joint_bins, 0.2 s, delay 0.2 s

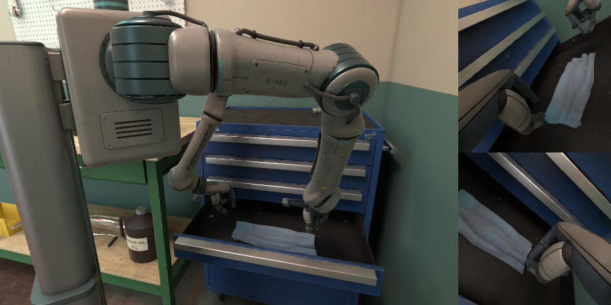R joints 89 17 29 80 -58 15 -17, 541 -52 112, 4 8 -100, 69 72 9, 0, tips 16 41 119, 17 54 120, 6 35 85, -8 31 76, -18 32 69. L joints 86 -8 -3 117 -29 106 -28, 378 183 116, 35 -1 -94, -94 2 -35, 8, tips 14 -29 122, 15 -67 123, 6 -37 87, -8 -32 78, -18 -32 70. Torso joints 832. Camera -15 -597 606, 43 85 -30, 89 -46 -2

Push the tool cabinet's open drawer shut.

131 140 114 164 124 182 93 0 128 130 127 128 129 128 128 128 128 128 128 128 128 128 128 139 127 135 140 134 127 127 23 128 128 128 128 128 128 128 128 128 128 128 128 128 128 128 127
